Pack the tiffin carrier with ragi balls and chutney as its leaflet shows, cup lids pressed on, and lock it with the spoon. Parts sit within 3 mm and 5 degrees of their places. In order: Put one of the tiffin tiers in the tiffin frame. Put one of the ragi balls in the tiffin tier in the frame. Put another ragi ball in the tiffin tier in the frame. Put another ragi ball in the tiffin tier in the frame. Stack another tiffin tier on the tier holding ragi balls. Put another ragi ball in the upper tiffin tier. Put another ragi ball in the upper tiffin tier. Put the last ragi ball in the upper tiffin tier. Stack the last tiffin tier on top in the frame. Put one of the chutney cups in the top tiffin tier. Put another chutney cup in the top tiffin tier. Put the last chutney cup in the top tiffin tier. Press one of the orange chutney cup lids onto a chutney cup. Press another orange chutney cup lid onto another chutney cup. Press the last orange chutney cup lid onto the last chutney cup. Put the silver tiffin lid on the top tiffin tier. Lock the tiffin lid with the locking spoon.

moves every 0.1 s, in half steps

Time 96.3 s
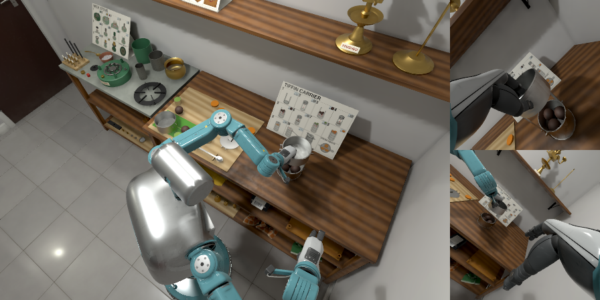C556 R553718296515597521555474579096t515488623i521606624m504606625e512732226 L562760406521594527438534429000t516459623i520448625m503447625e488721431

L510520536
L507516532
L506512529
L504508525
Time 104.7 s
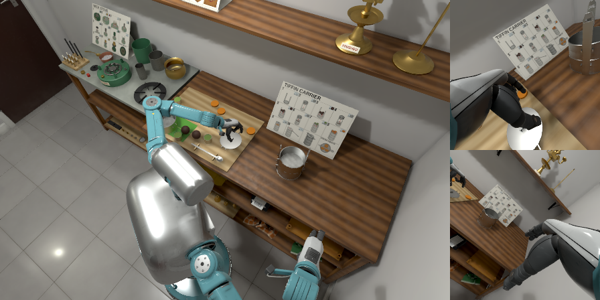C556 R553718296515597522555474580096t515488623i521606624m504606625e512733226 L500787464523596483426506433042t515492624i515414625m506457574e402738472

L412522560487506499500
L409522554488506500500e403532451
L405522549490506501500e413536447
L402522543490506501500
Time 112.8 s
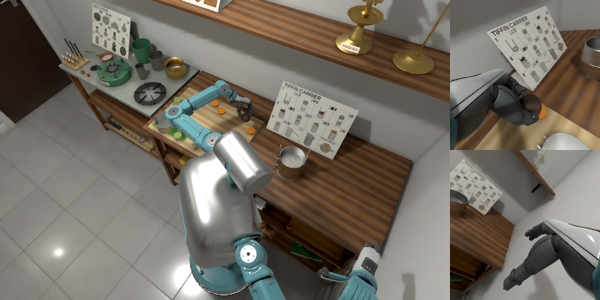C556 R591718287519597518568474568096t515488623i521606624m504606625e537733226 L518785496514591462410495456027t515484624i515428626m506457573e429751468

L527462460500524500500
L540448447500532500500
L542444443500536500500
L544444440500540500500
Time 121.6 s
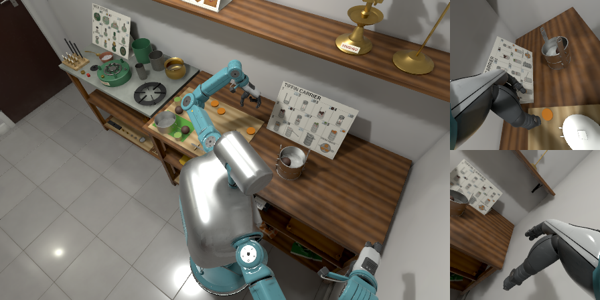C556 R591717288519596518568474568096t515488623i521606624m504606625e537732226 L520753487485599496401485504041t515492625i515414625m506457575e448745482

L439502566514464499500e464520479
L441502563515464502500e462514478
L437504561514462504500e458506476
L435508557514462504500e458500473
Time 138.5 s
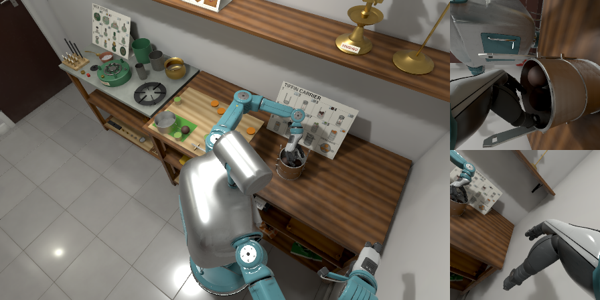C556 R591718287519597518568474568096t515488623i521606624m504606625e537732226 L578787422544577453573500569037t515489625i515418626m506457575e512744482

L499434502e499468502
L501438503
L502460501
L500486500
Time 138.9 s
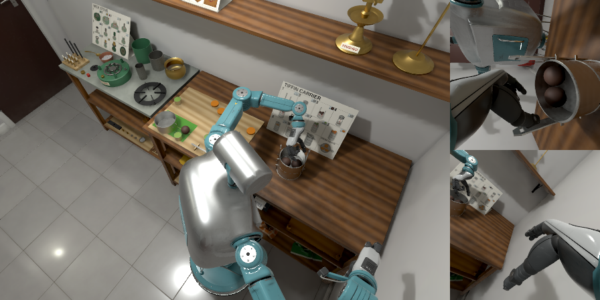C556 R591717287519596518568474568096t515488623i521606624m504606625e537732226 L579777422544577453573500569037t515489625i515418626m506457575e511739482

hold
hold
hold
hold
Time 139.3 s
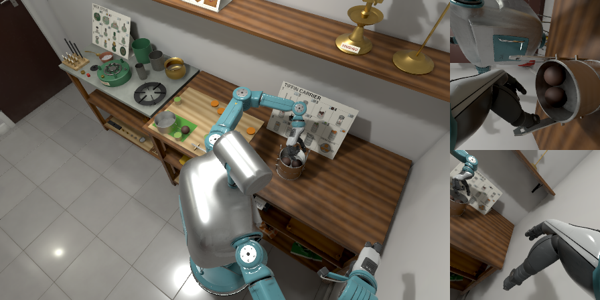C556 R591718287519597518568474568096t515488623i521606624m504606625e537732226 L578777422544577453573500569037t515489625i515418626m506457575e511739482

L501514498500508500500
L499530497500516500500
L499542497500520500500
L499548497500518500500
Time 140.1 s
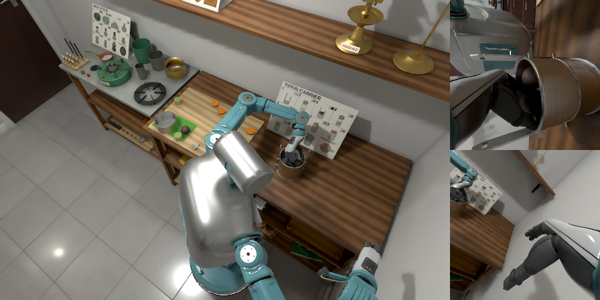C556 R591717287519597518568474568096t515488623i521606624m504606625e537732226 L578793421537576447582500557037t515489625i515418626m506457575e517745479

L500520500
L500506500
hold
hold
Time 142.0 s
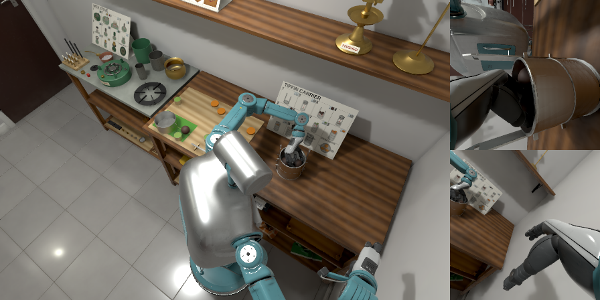C556 R591718287519597518568474568096t515488623i521606624m504606625e537732226 L578795421537577447582500557032t515488624i515426626m506456573e517746479

hold
L500492500
L500484500500498500500
L500486500500496500500
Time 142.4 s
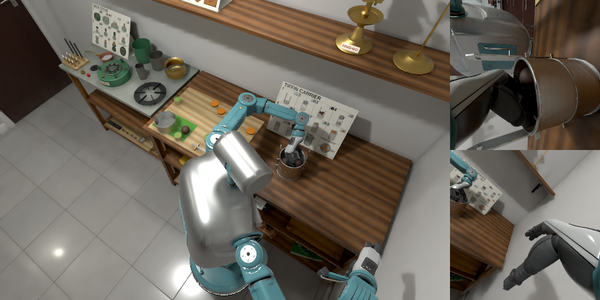C556 R591718287519597518568474568096t515488623i521606624m504606625e537732226 L578793421537577448582500558031t515488625i515427626m506457573e516745479

L500492500500494500500
L499496502500494500500
L499496502500494500500
L499496502500494500500
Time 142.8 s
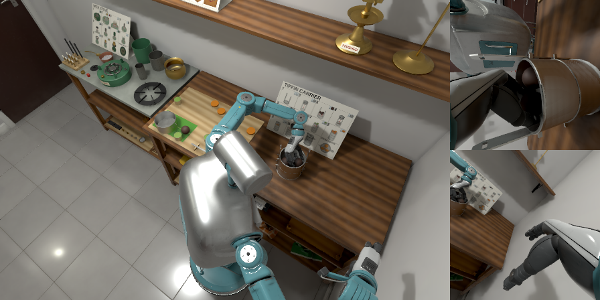C556 R591718287519597518568474568096t515488623i521606624m504606625e537732226 L578792421539577449579500561031t515488625i515427626m506457573e515745480

L500498500500494500500
L499498502500494500500
L499498502500494500500
L499498502500494500500
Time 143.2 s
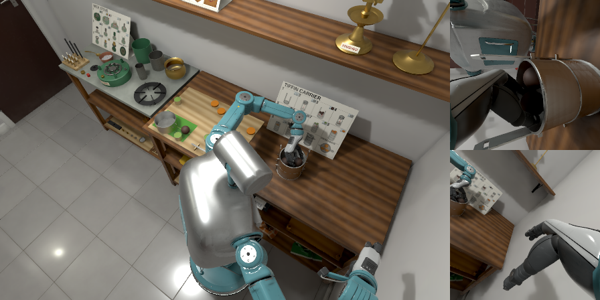C556 R591718287519597518568474568096t515488623i521606624m504606625e537732226 L578792422542577451576500565031t515488625i515427626m506457573e513745481

L500498500500494500500
L500498500500494500500
L499498502500494500500
L502502501
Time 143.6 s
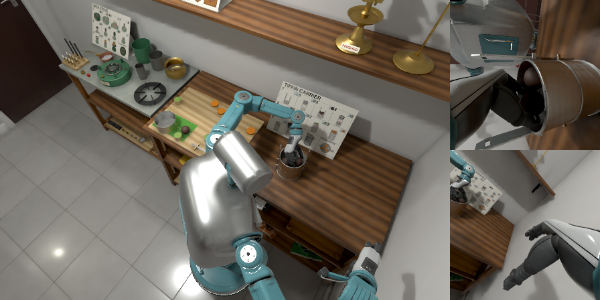C556 R591718287519597518568474568096t515488623i521606624m504606625e537732226 L578792422543577453574500568031t515488625i515427626m506457573e512745482

L503508499
L504512498
L501512498
L501510498
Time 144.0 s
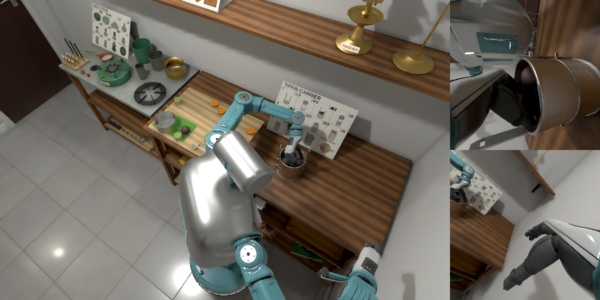C556 R591718287519597518568474568096t515488623i521606624m504606625e537732226 L579793422544577453573500568031t515488625i515427626m506457573e512746481

L500510500
hold
L500504500
hold
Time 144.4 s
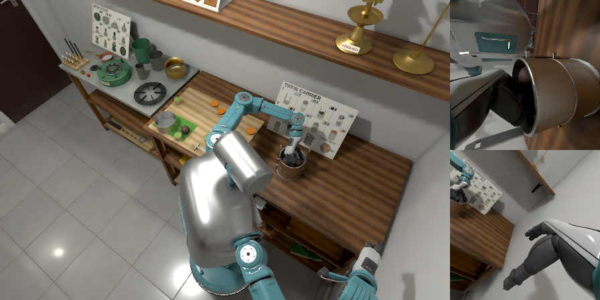C556 R591718287519597518568474568096t515488623i521606624m504606625e537732226 L579795422544577453573500568031t515488625i515427626m506457573e512746481

hold
hold
Lt500496500i501503500
Lt500498500i500498500m500500501
Lt500500499i500493500
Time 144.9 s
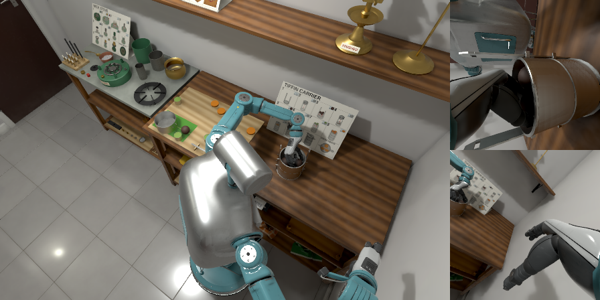C556 R591718287519597518568474568096t515488623i521606624m504606625e537732226 L579795422544577453573500568032t515488625i515426626m506457573e512746481

Lt500501500i500492500m500500502
Li500494500
hold
hold
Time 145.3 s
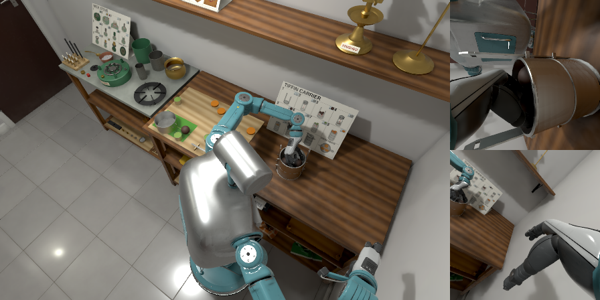C556 R591718287519597518568474568096t515488623i521606624m504606625e537732226 L579795422544577453573500568037t515489625i515418626m506457574e512746481

Li500500499
Lt500499500
hold
hold
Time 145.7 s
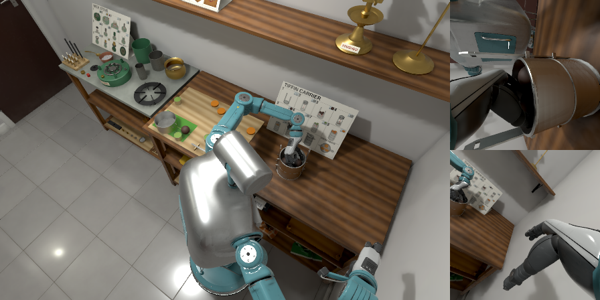C556 R591718287519597518568474568096t515488623i521606624m504606625e537732226 L579795422544577453573500568037t515489625i515418625m506457574e512746481

hold
L500482500e499486502
L500464500
L499448502
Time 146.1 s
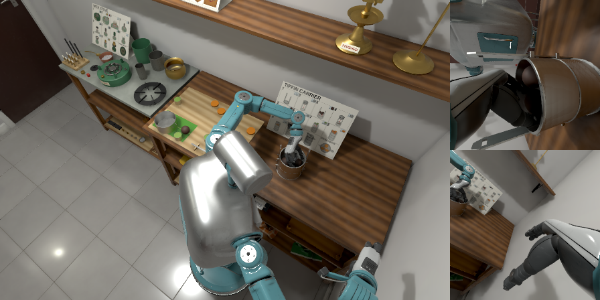C556 R591718287519597518568474568096t515488623i521606624m504606625e537732226 L579791422544577453573500568037t515489625i515418625m506457574e512744481

L498442503
L499436502
L499438502
L502460501e500480500
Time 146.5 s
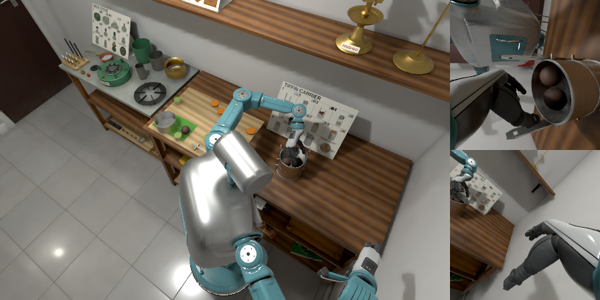C556 R591718287519597518568474568096t515488623i521606624m504606625e537732226 L578779422544577453573500568037t515489625i515418625m506457574e511740482

hold
hold
hold
hold
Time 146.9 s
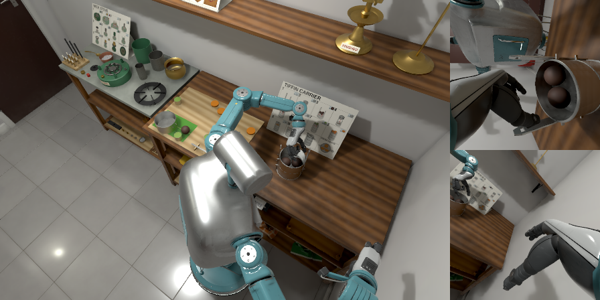C556 R591718287519597518568474568096t515488623i521606624m504606625e537733226 L579777422544577453573500568037t515489625i515418625m506457574e512738482

L499514502500492500500
L498530503500484500500
L495544504500480500500
L495550504500482500500
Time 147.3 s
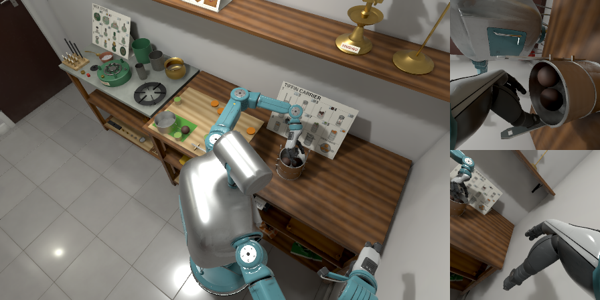C556 R591717288519597518568474568096t515488623i521606624m504606625e537732226 L578784423549577458565500576037t515489625i515418625m506457574e508741483

L498552503500490500500
L500550504500496500500
L499544502e500510500
L500534500
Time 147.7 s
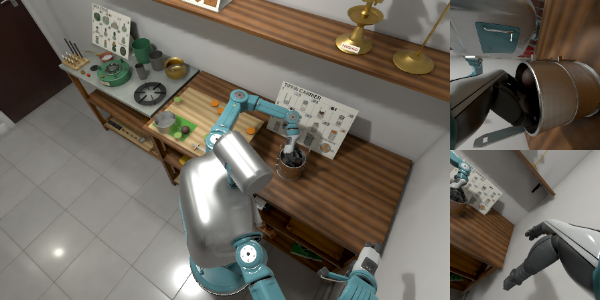C556 R591718288519597518568474568096t515488623i521606624m504606625e537733226 L578794424550577460563500578037t515489625i515418625m506457574e507744484

L500520500
hold
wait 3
Lt500499500i500503501
Lt500496500i500505501
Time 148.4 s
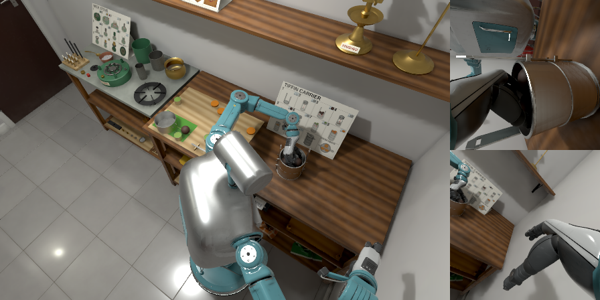C556 R591718287519597518568474568096t515488623i521606624m504606625e537733227 L578795424550577460563500578037t515489625i515418625m506457574e507745484

Li500505500
Lt500496500i500505500
Lt500496500i500506500
hold
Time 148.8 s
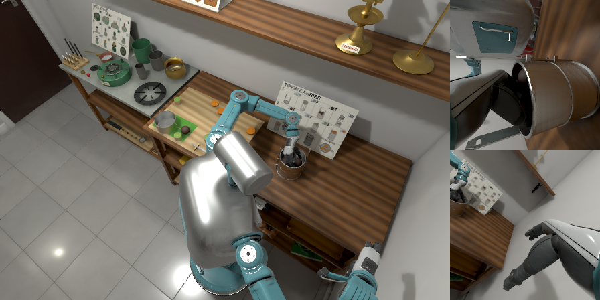C556 R591718287519597518568474568096t515488623i521606624m504606625e537733227 L578795424550577460563500578032t515486625i515423626m506457574e507745484

Lt500496500i500507500
Lt500495500i500508500
Li501508499
Lt500499499i501503499
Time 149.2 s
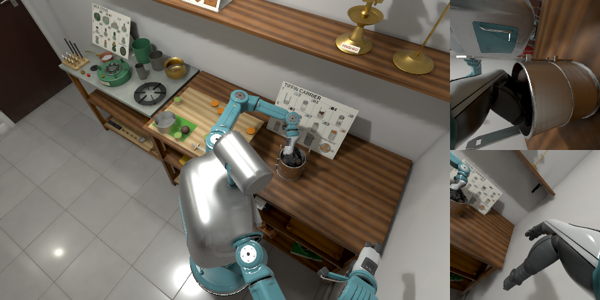C556 R591718287519597518568474568096t515488623i521606624m504606625e537733226 L578795424550577460563500578030t515486625i515426626m506457574e507745484

Lt500497499i501506499m500500499
hold
Lm500500498
hold
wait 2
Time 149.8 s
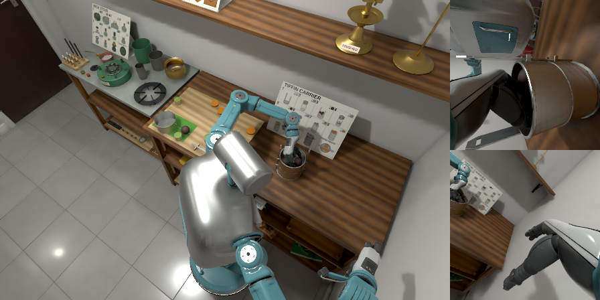C556 R591718287519597518568474568096t515488623i521606624m504606625e537733226 L578795424550577460563500578031t515487624i515427626m506457573e507745484

L500490500
L500484500
L501486498500502500500
L501492498500506500500
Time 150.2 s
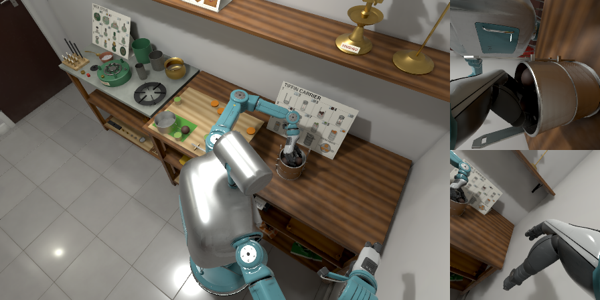C556 R591717287519597518568474568096t515488623i521606624m504606625e537733227 L578793423549577459564500577031t515487624i515427626m506457572e507744484

L501494498500508500500
L501496498500506500500
L499496497500506500500
L498498499500506500500
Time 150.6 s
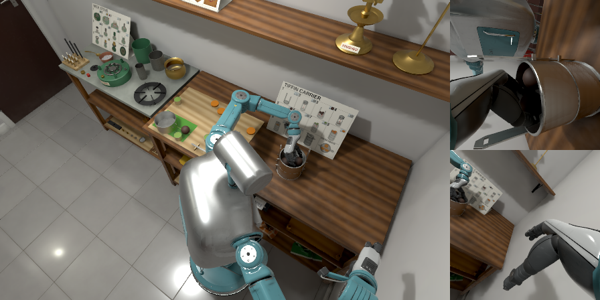C556 R591718287519597518568474568096t515488623i521606624m504606625e537733227 L578792423548577457567500574031t515487624i515427626m506457572e509744483

L500498500500506500500
L501498498500506500500
L499498497500506500500
L499498497500506500500
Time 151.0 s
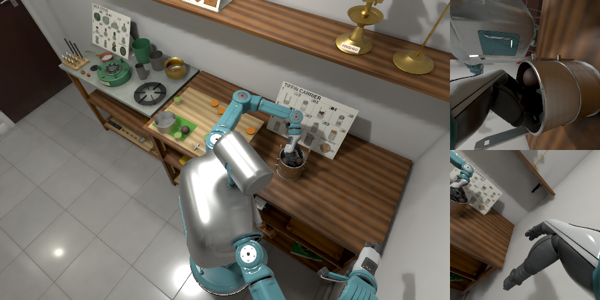C556 R591718287519597518568474568096t515488623i521606624m504606625e537733227 L578792422546577455570500571031t515487624i515427626m506457572e510744482

L500498500500506500500
L501498498
L502502497500502500500
L502508497
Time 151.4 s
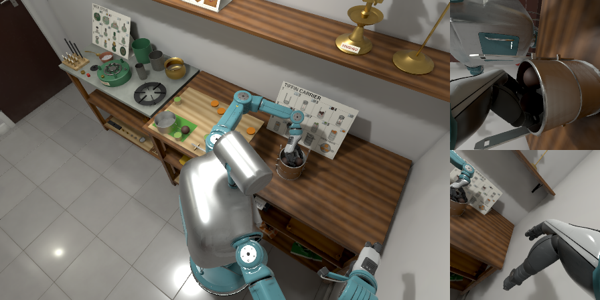C556 R591718287519597518568474568096t515488623i521606624m504606625e537733227 L578792422544577454572500569031t515487624i515427626m506457572e511744482

L503512499
L503512499
L501510498
L500510500
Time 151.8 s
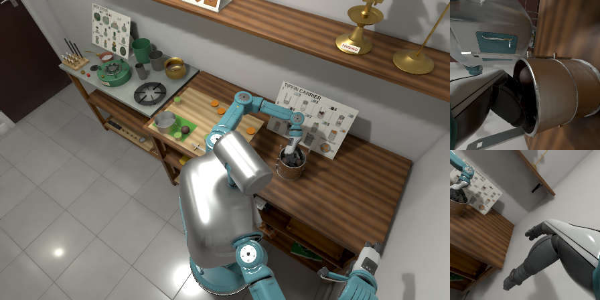C556 R591718287519597518568474568096t515488623i521606624m504606625e537733227 L579795422544577454572500569031t515487624i515427626m506457572e512746482

hold
L500504500
hold
hold
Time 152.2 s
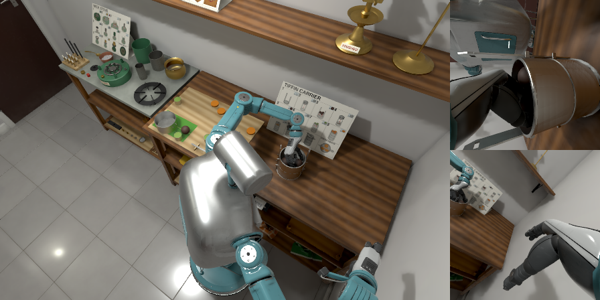C556 R591718287519597518568474568096t515488623i521606624m504606625e537733227 L579795422544577454572500569031t515487624i515427626m506457572e512746481

hold
Lt500497500i500503499
Lt500498500i500498500m500500501
Lt500501500i500493500
Li500492500m500500502
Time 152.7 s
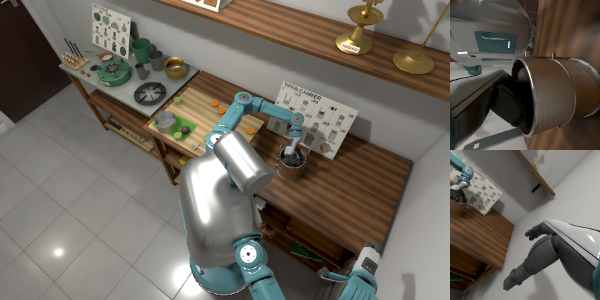C556 R591718287519597518568474568096t515488623i521606624m504606625e537733227 L579795422544577454572500569034t515488624i515422626m506457573e512746481

Lt501501500i501493499
Li500496499
Li500499500
hold
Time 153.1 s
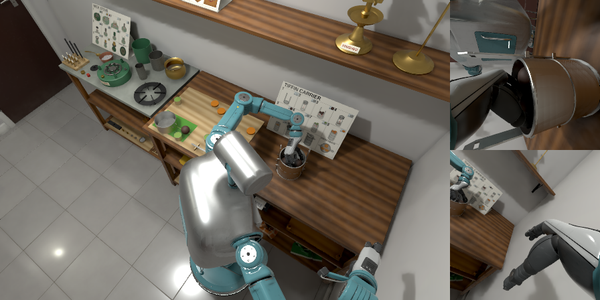C556 R591718287519597518568474568096t515488623i521606624m504606625e537733226 L579795422544577454572500569038t515489624i515417625m506457574e512746481

hold
hold
L500482500
L500464500e499480502
L499448502
